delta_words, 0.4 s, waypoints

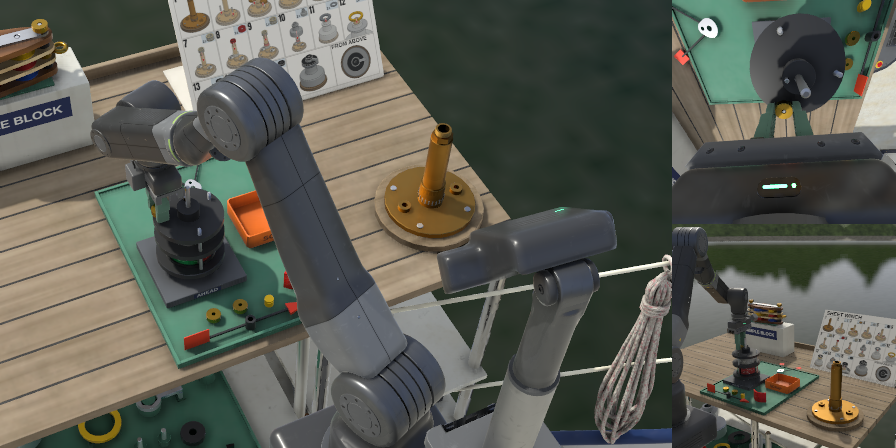R -205 1418 1238, 0 100 0, 49 0 -87, 23. Base. Camera 1580, 5 76 65, 100 -6 0

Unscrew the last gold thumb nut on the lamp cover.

R right 0 ccw 56 close 23 B500500500
